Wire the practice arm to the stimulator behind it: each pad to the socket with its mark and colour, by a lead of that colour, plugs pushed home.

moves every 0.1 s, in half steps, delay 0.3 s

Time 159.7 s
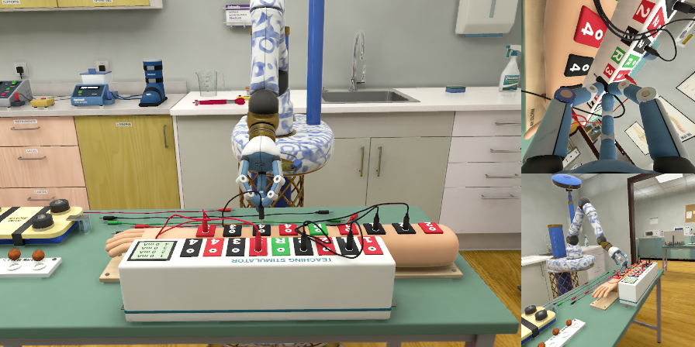C520 R498584436496566425497425435006t500484647i512501644m495502640e505471520

hold
hold
hold
hold
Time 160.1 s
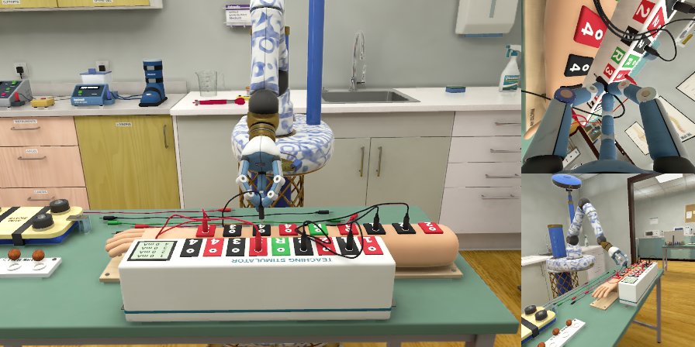C520 R498584436496566425497425434006t500484647i512501644m495502640e505471520

hold
hold
hold
hold
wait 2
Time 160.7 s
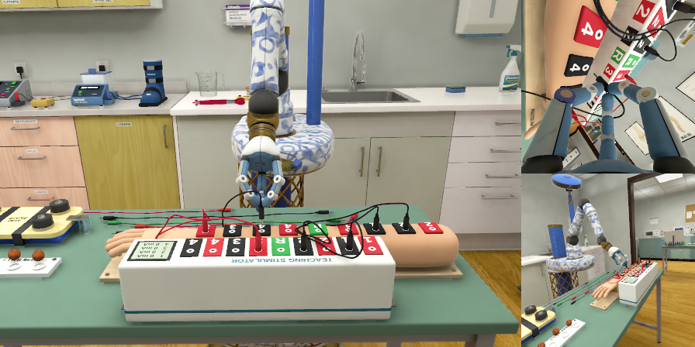C520 R498584436496566425497425434006t500484647i512501644m495502640e505471520

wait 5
R499502502
R501506507
R504510511
R503512512
R502512512
R500510504
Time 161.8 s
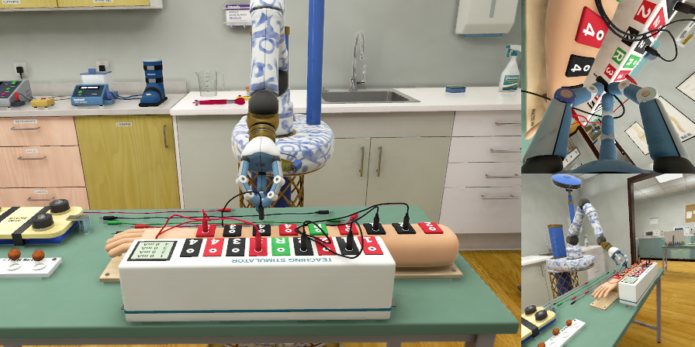C520 R498585436496566425497425434006t500484647i512501644m495502640e505471519

R497510497
R494508493
R496508494
R500508496
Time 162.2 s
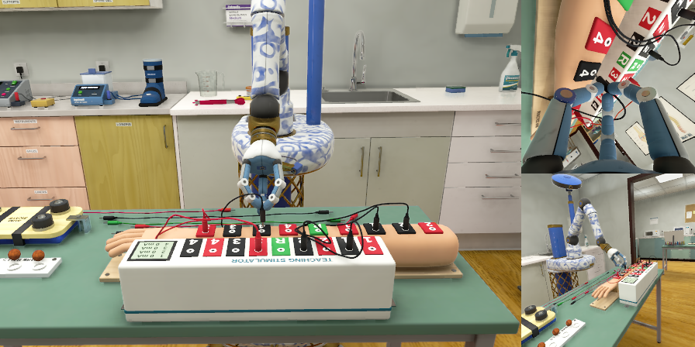C520 R498588438496566425497425434006t500484647i512501644m495502640e505473517

R503510499
hold
R500504500
hold
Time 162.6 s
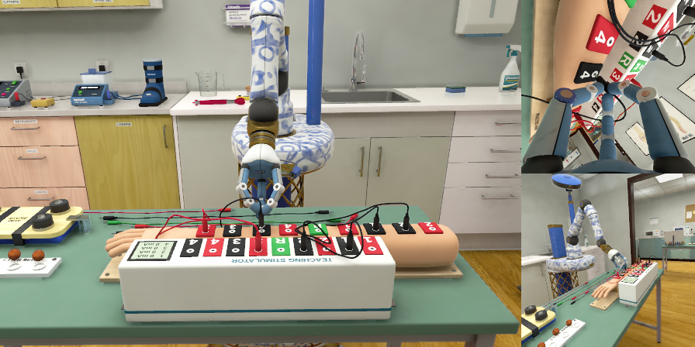C520 R498589437496565425497424435006t500484647i512501644m495502640e505474516

hold
hold
hold
hold
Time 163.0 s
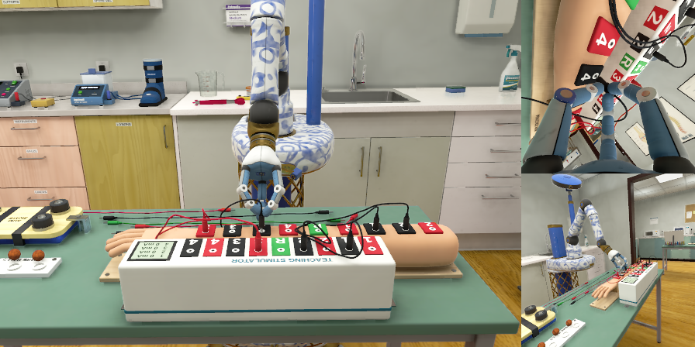C520 R498590437496565425497424435006t500484647i512502644m495502640e505474515

R500500500
hold
hold
R501504498512500498500
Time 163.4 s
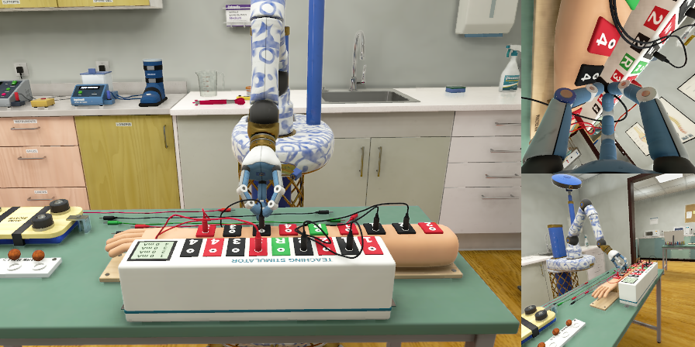C520 R498590437496566425497425435006t500484647i512501644m495502640e505474515

R501508498527500498500
R500510496540500498500
R500510496545500497500
R499512497540500498500
R498514499529500499500i492499497
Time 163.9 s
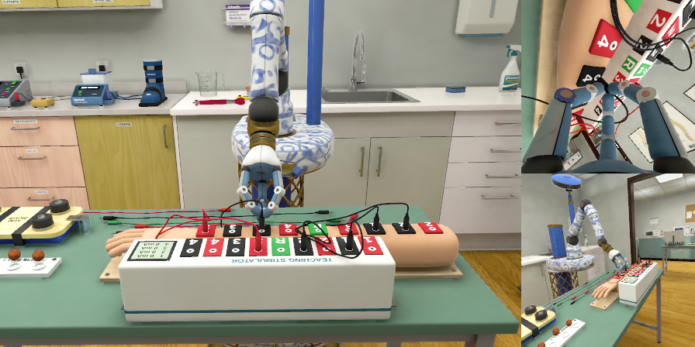C520 R498591437496575433496433426006t500484647i512502644m495503640e504473517

R500514500515500500500
hold
Ri492498497
hold
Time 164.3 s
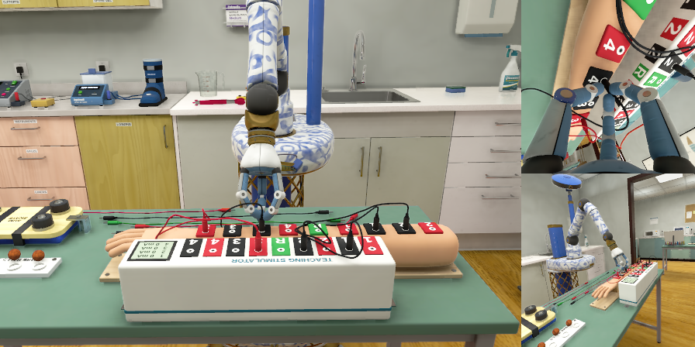C520 R498592437497588453495453412007t500484647i512504644m495504640e502474516

R500510500t500496500i505506503m487506507
R500506500i507508503m484507508
R499502497i508508503m482507508
R498496495i507506502m493503502
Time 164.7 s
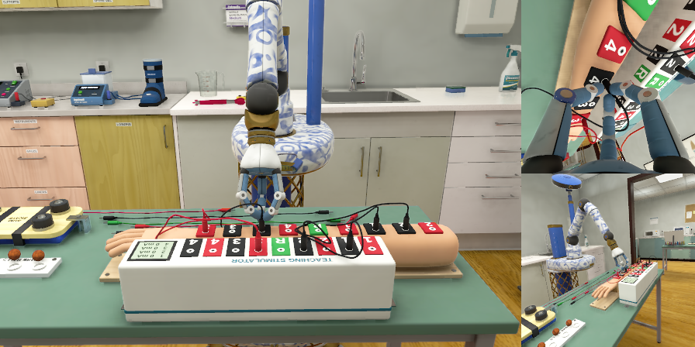C520 R498592437497589454495454411009t500484647i512505644m494505641e502474516

R500494500i501500500m501500499
R500494500i499498500
R500492500m503499499
R499480502i498498500
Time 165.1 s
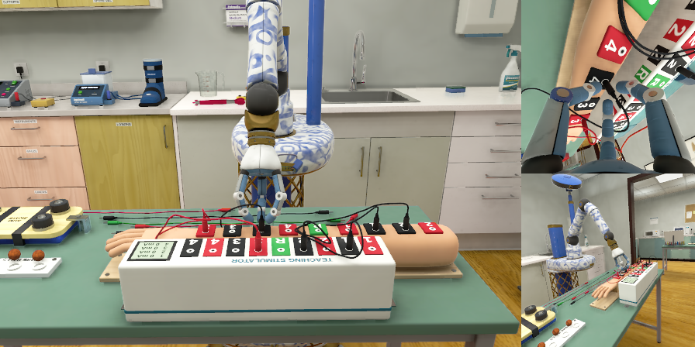C520 R498592437497589454495454411028t500480647i520513647m480511647e502474516

R499466506
R494448513503496499500
R484438522509492499500
R455448529522480501500
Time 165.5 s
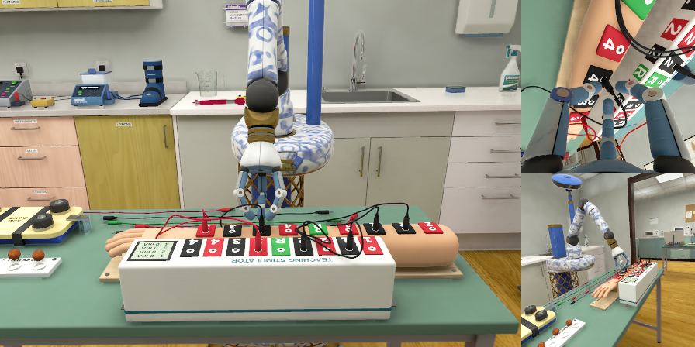C520 R498589437497589454495454411024t500480647i518510647m482510647e502471519

R433466534534468502500e440498518
R420484535540462504500
R421498536539462506500
R420510535540462508500
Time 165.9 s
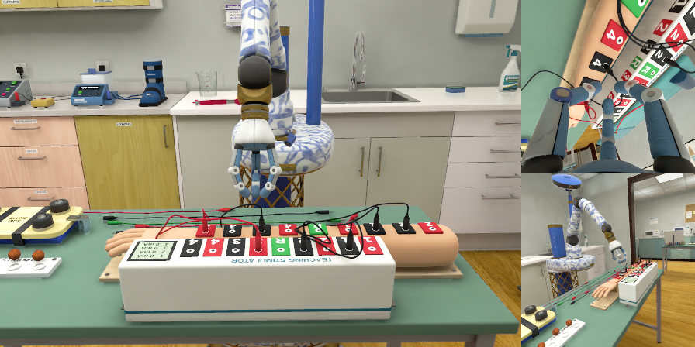C520 R492578443501593464505464407024t500480647i517510647m483510647e493468527

R419518532540462513500
R420522529539462517500
R422526530536462518500
R422530530534462521500
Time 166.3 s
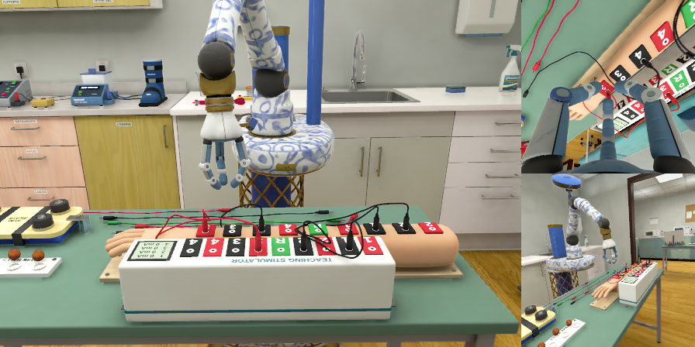C520 R474578451502600493533493406024t500480647i517510647m483510647e484473522

R422534530534460523500
R422538530532460527500
R421542531530462531500
R422546530528462532500
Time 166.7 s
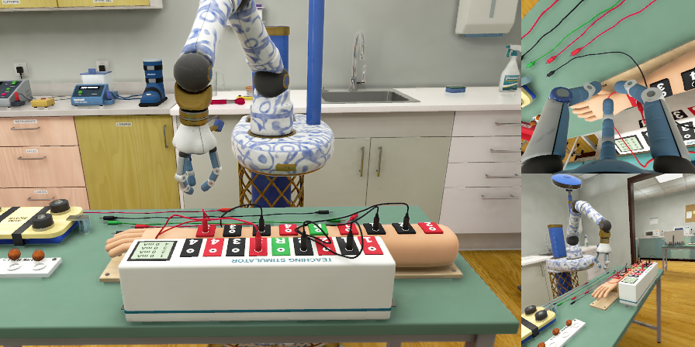C520 R455584459485597520559525424024t500480647i517510647m483510647e481481513

R422550530525460533500
R419558531523460534500
R422564530520462535500
R432568527515468530500
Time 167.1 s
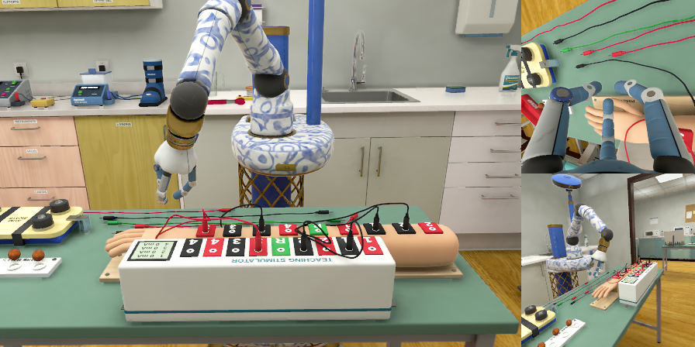C520 R439592465461587531568550447024t500480647i517510647m483510647e482489506

R445568522509476524500
R461560516
R476550509500494504500e487538484
R484534506e489526491
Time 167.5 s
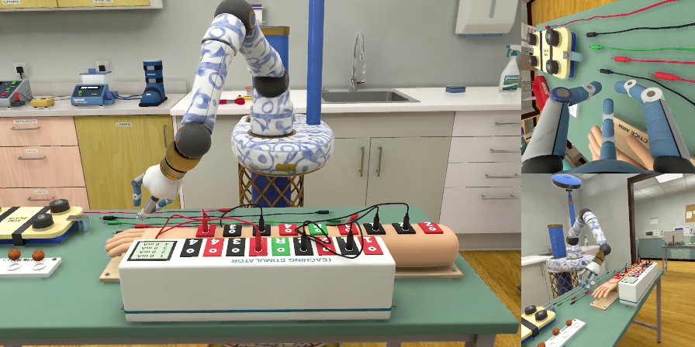C520 R421607471434570528564572473024t500480647i517510647m483510647e485499498

R491522505e496516494
hold
R499504502
hold
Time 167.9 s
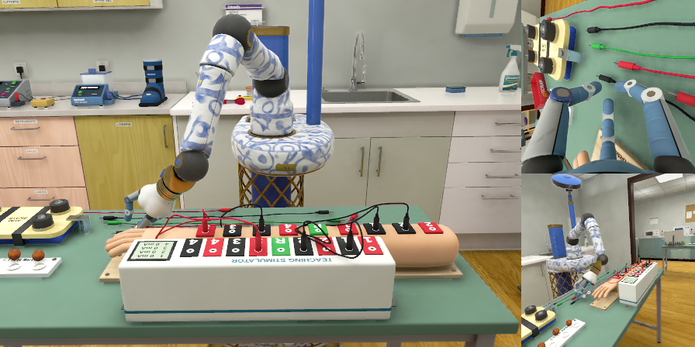C520 R417614473432568527563573475024t500480647i517510647m483510647e483505496

R500500500
R498500499
R490502502
R480504507
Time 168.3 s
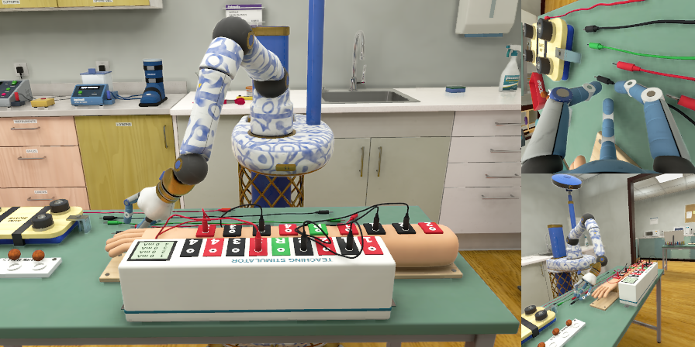C520 R417615473432568527563573475024t500480647i517510647m483510647e483506496

R475504509
R475504507
R486508503
R496512500
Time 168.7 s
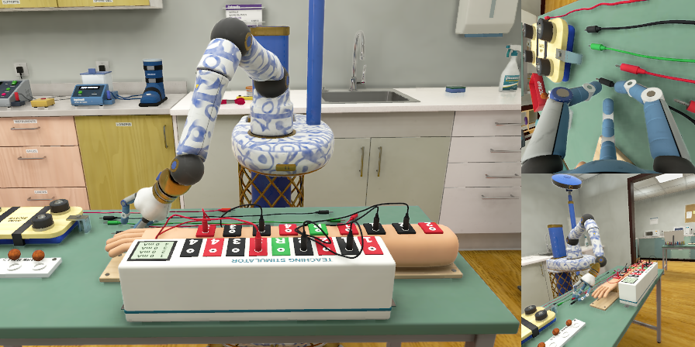C520 R413616474432568527563573475024t500480647i517510647m483510647e481507496

R500512500
R500510500
R500508500i500501500
R500508500
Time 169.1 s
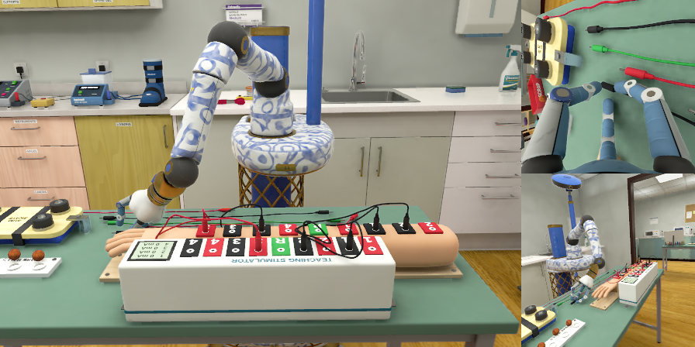C520 R412618474432568527563573475023t500480647i517509647m483510647e480509495

hold
Ri500504500
Rm500503501
Ri500505501m499504502
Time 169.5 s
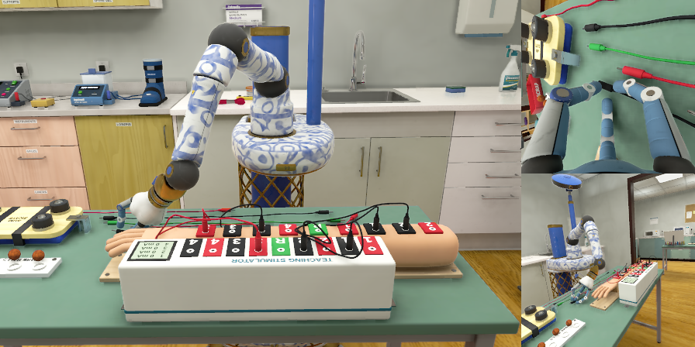C520 R412619474432568527563573475022t500480647i517507646m483508646e480509495

R499504502t500504500i493499501m507498501
Ri488496496m512495494
Ri490497496m511496494
Ri493498496m507497495
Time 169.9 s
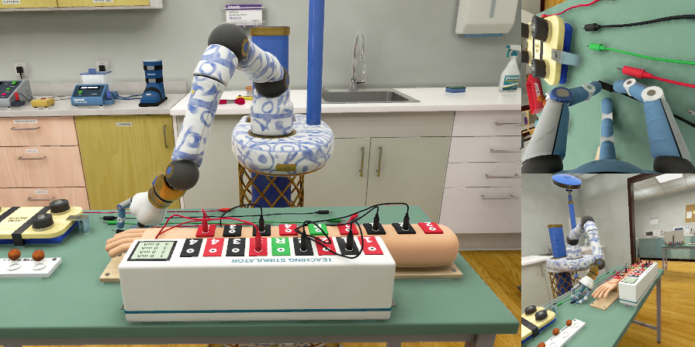C520 R412619474432568526563573475020t500481647i517507646m484507646e480509495

Ri496499498
Ri495500499m505498498
Ri494500498m506498497
Rm507498497
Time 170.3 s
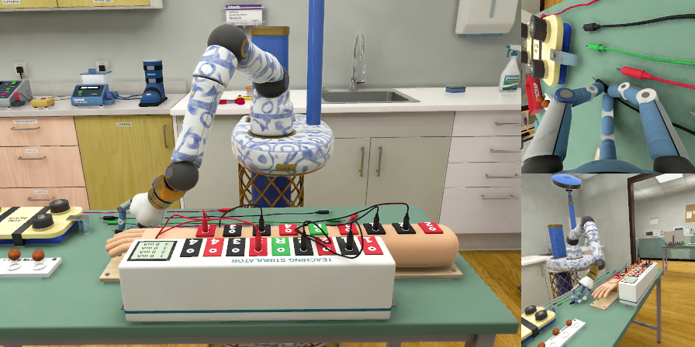C520 R412619474432568527563573475006t500484647i508503643m493503642e480510495

Ri494500498m508497496
hold
hold
R500484500
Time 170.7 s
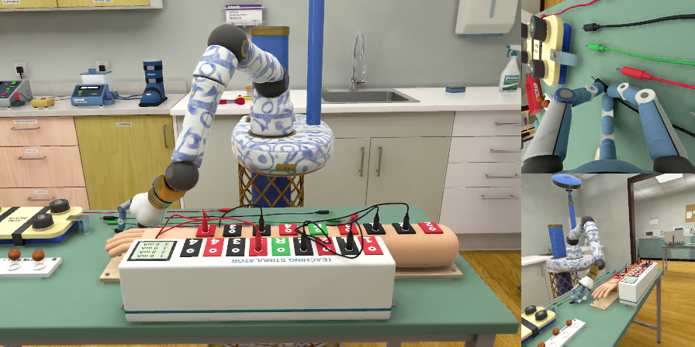C520 R412619474432568527563573475005t500484647i508503643m493503642e480510495

R502466501
R509446499499504497500
R523430497499512493500
R550422491494524484500
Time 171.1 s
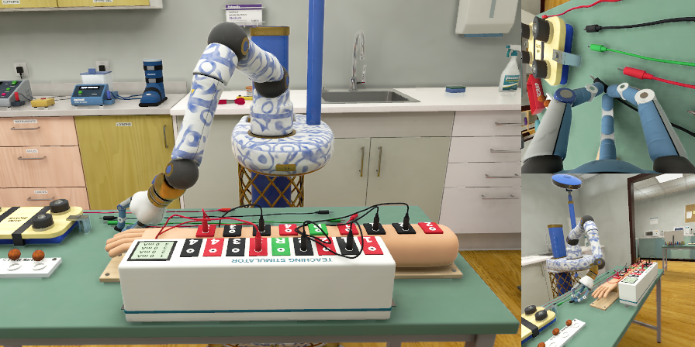C520 R412616474432568527563573475005t500484647i507503643m493503643e481507496

R572420485488536477500
R584426482483544473500
R586434478481546472500
R582440472479544473500
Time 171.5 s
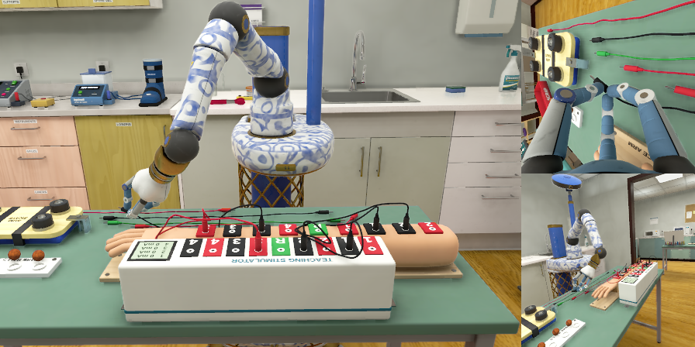C520 R425598473447578533565562457005t500484647i507503643m493503643e481494503

R577446468476544474500
R570448463474544476500
R566452459471544477500
R562454453467542479500
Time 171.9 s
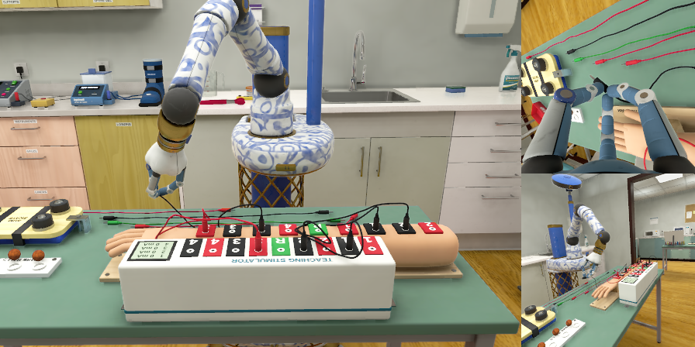C520 R443586466474591531556541428005t500484647i507503643m493503643e481485510

R555456448465542481500
R549460443464540482500
R542462438461540485500
R538466432459538489500
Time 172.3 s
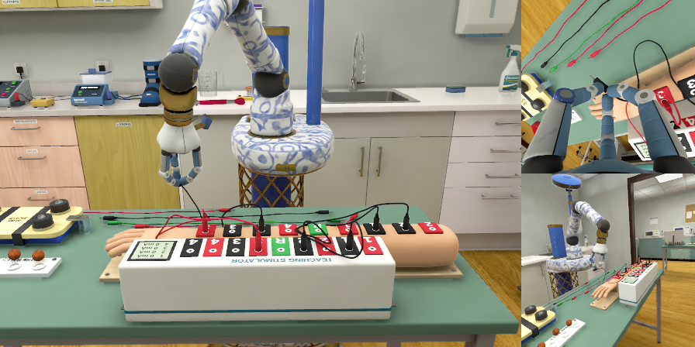C520 R455578457492598516537517409005t500484647i507503643m493503643e481479516

R534468430456536492500
R528472425454534495500
R522476423453532497500
R518482418451528498500
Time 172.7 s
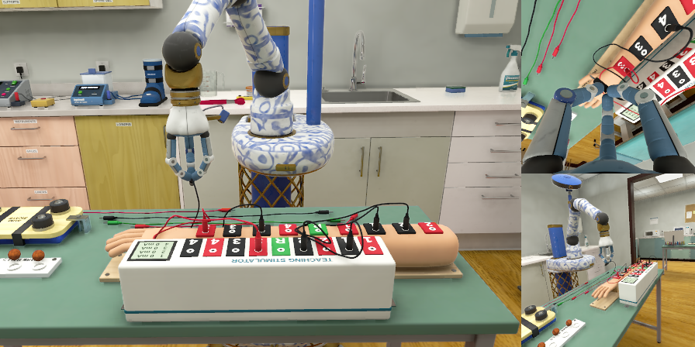C520 R464570440501598482508482402005t500484647i507503643m493503643e483474521

R510486415449526502500
R507492414447524506500
R506502415447520508500
R501518426453514508500
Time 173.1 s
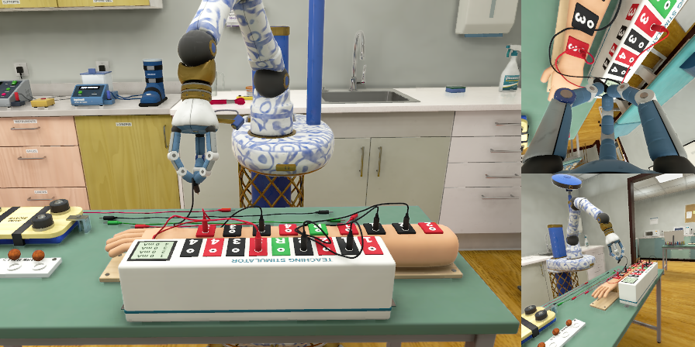C520 R467566422493586450489449414005t500484647i507503643m493503643e487472522

R497534442462510508500
R499546467478506506500
R500548489490504502500
R498538499
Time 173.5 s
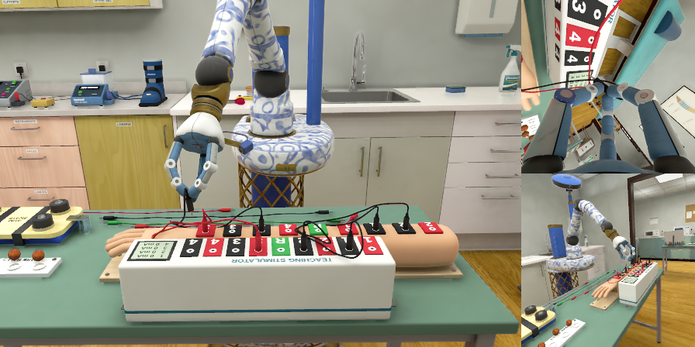C520 R467569407484569429485427433005t500484647i507503643m493503643e491477515

R498526499
R500512500
hold
hold
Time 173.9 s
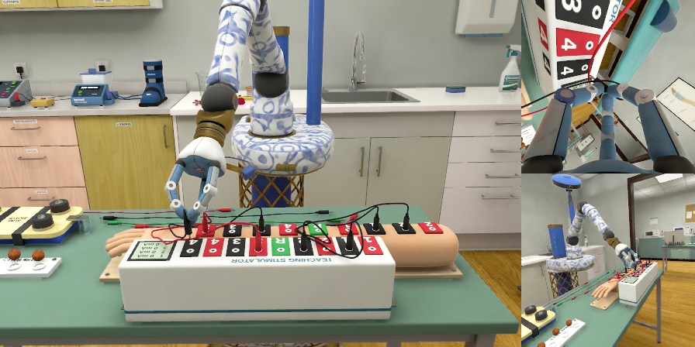C520 R467578406482566427485424436005t500484647i507503643m493503643e491481510

hold
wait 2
Rt500494500i488495492m512494492
Rt500490500
Rt500491499m512496492
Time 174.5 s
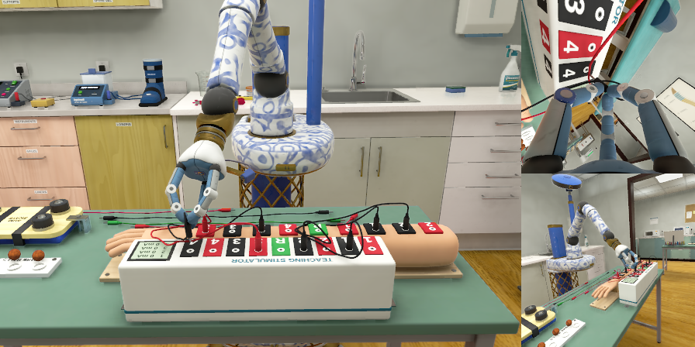C520 R467578406482565426485424436005t500484647i507503643m493503643e491482510

Rt500492499i488499494
Rt500499500
Rt500504500m511499493
Rt500507501i489500494
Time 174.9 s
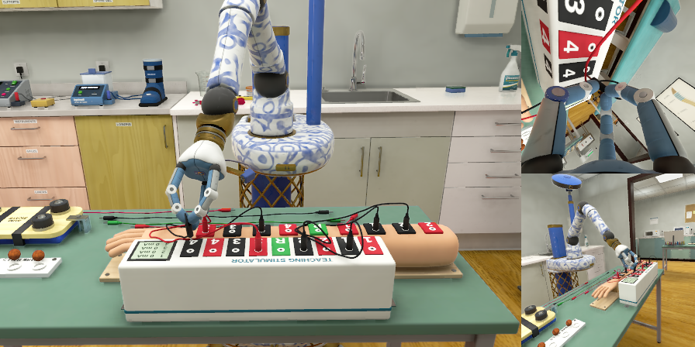C520 R467578406482565426485424436010t500474646i507499642m493500642e491482510

hold
hold
hold
hold
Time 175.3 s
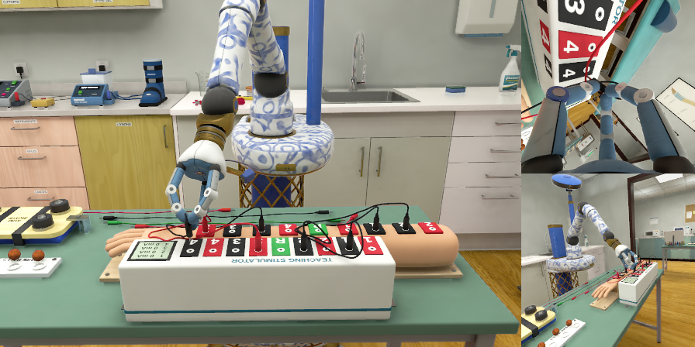C520 R467578406482565427485424436008t500478647i507500642m493501642e491482510

hold
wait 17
R509506499t500503499
R515514500t500505499
R510514498t500506498
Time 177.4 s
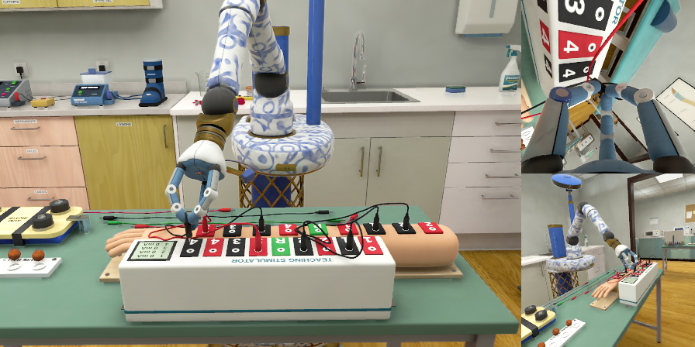C520 R467578406482565427485424436007t500479647i507500642m493501642e491482510

R500510496
R493506495
R493508495t500500499
R493508501
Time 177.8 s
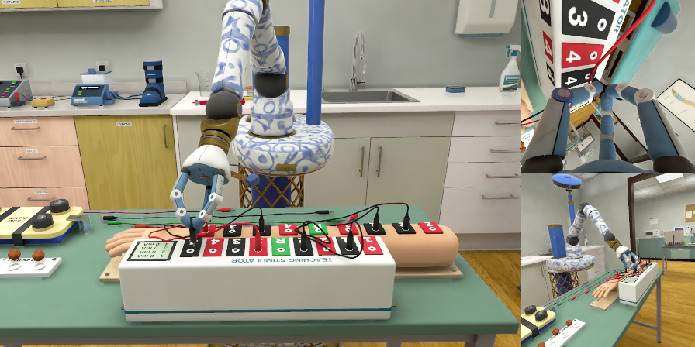C520 R469580405482566427485424436005t500483646i507500642m493501642e493483508

R492508508
R495508507
Rt500496502
Rt500495503
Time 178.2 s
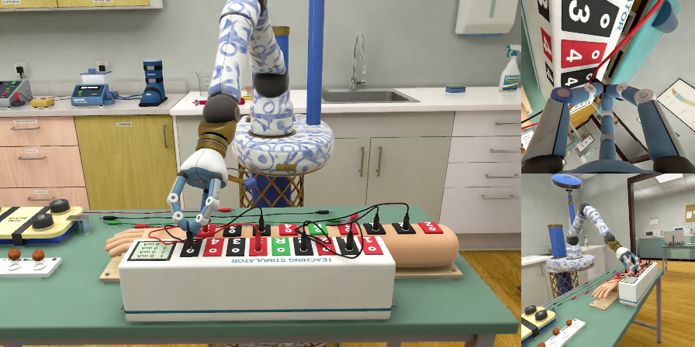C520 R467582405482565426485424437005t500483645i507502643m493502642e491484508

Rt500494504i489496493
hold
Rt500500501
Rt500504498
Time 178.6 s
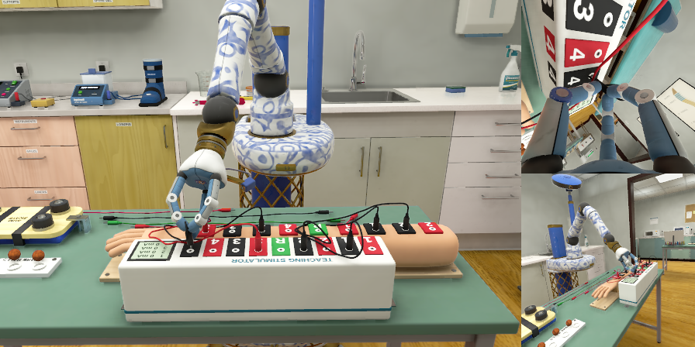C520 R467582406482565426485424437009t500478648i507502643m493503642e491484508

hold
hold
R499500502
R499496502
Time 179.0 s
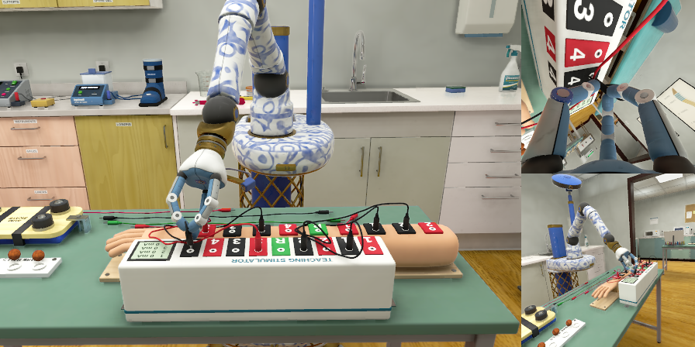C520 R467582406482565426485424437008t500479647i507503643m493503642e491484508

R500490500
R500486500t500502499
R500488500t500503498
hold
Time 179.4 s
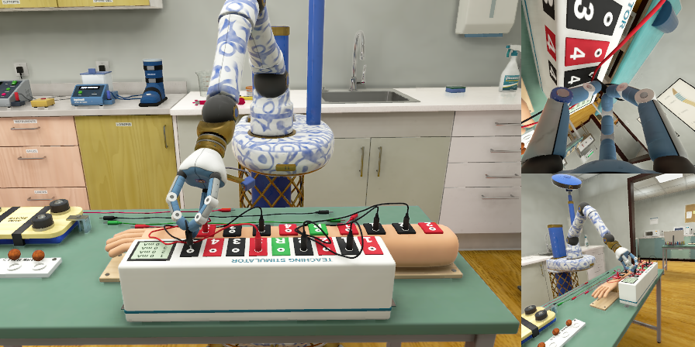C520 R467581406482565427485424436007t500480647i507501642m493502642e491483508

Rt500503498
Ri489498494
Rt500500499
R503502499
R507504494
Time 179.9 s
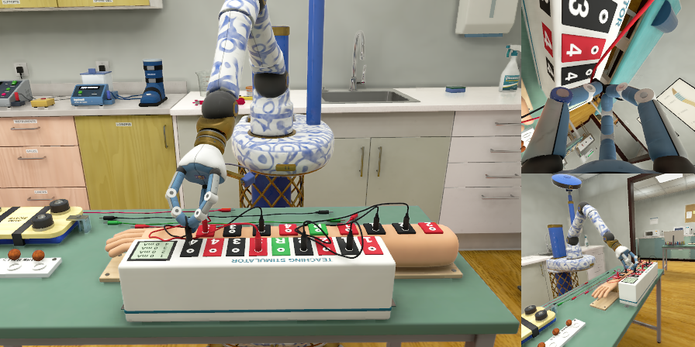C520 R467580406482566427485424436005t500482645i507501642m493502642e491483509

R506506492t500498503
R499508493t500497504
R493508495t500497504
R493508495
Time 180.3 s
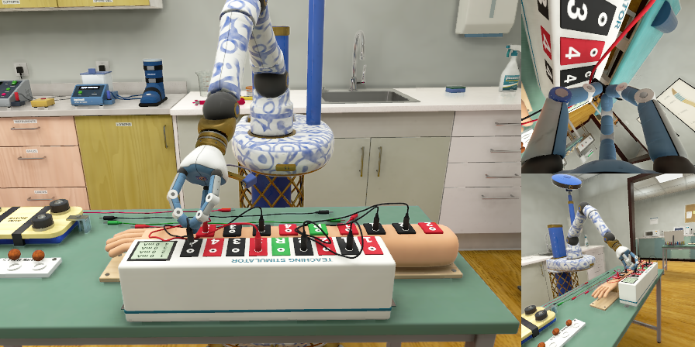C520 R468580405482565427485424436006t500481645i507501642m493502642e492483508

R497508503
R499512513t500500499
R501510513
Rt500502496
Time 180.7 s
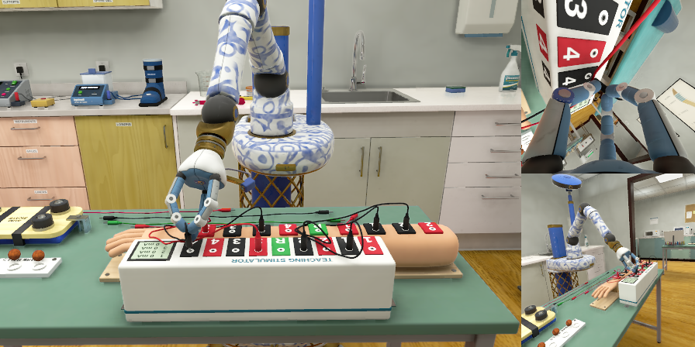C520 R467582404482566427485425436008t500479649i507501642m493502642e491485507

Rt500502498
Rt500501499
hold
hold
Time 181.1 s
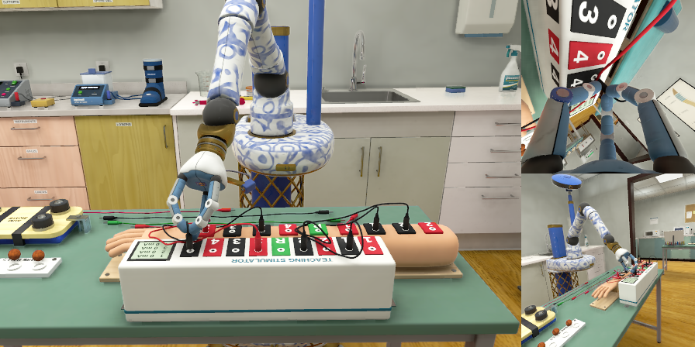C520 R467583406482565426485424436006t500481646i507501642m493502642e491484507

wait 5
R500504500507500499500
R500506500514500497500
R500508500524500495500
R500510500532500492500
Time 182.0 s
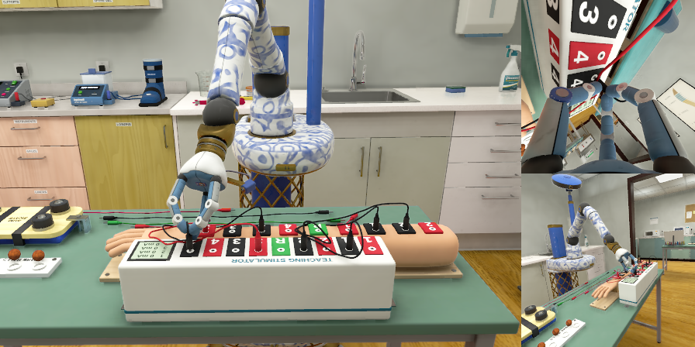C520 R467583406482566427485425436006t500481646i507501642m493502642e491485507

R499510497537500490500
R499510497536500492500
R500510500524500495500
hold
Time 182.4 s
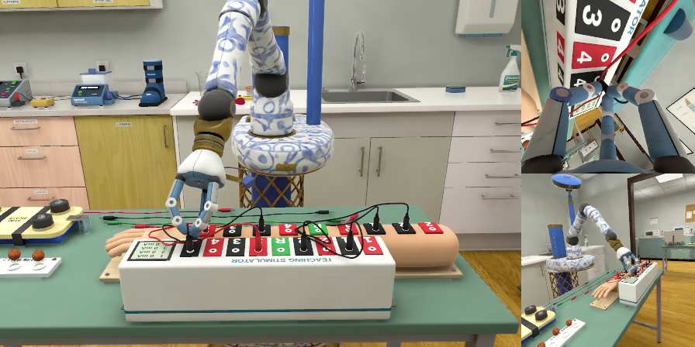C520 R467584406486581443481441421007t500481646i507503643m493503642e492486505

hold
R500510500503500499500
hold
hold
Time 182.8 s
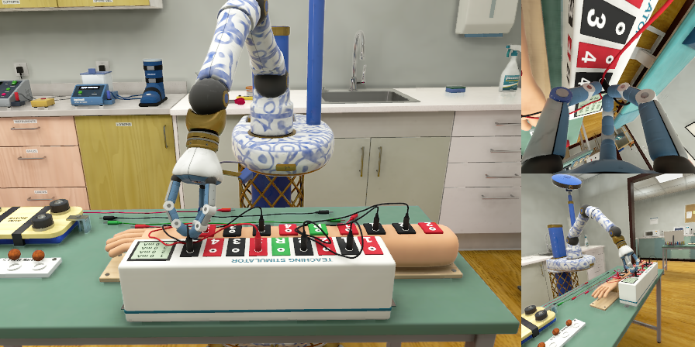C520 R467584406488586451480449416008t500481646i508503643m493504642e492488504

R500506500t500502501i506505504m493505505
R500504500i509507504m491506505
R499502497i510508504m489507505
R499498497m494504503
R500494500i501501500m499501500
R500494500i499499500
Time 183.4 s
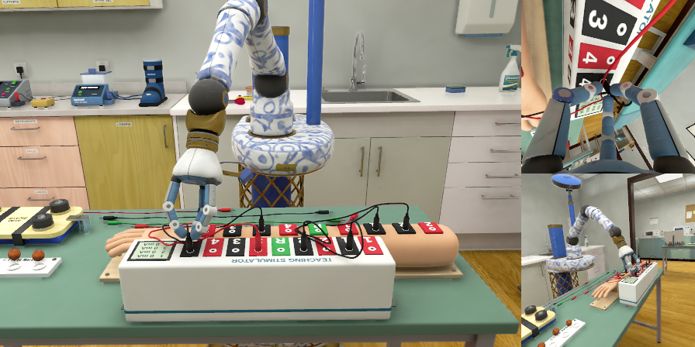C520 R467585406488587452480450416018t500483647i514509646m485508647e492489504

Rm502499499
hold
hold
R500498500t500498500i502500500m498501500
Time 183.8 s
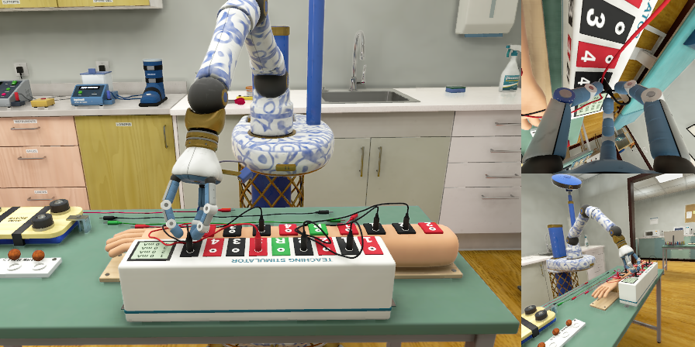C520 R467584406488587452480450416020t500483647i516509647m485509647e492488504

R500494500m498501500
R501482503
R503468508
R509452515503502499500
R518440523505506498500
R547446542515514496500
